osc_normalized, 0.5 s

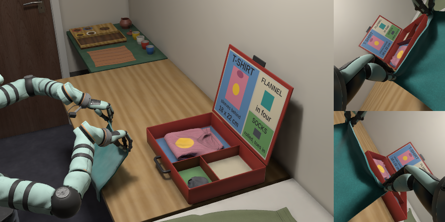R 640 -118 928, 36 0 -93, 87 35 34, 0, tips 11 36 105, 18 42 105, 3 43 107. L 640 104 930, 37 0 -93, -87 34 -34, 0, tips 14 -34 106, 18 -43 106, 3 -38 105. Base. Camera 291 -1420 1882, 32 80 -51, 92 -38 -2

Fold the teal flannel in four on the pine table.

[0.180, -0.002, -0.122, -0.006, 0.045, -0.013, 1.00, 0.000, 0.000, 0.000, 0.000, 0.000, 0.000, 0.000, 0.000, 0.000, 0.180, 0.003, -0.124, 0.005, 0.030, -0.001, 1.00, 0.000, 0.000, 0.000, 0.000, 0.000, 0.000, 0.000, 0.000, 0.000, 0.000, 0.000, 0.000]
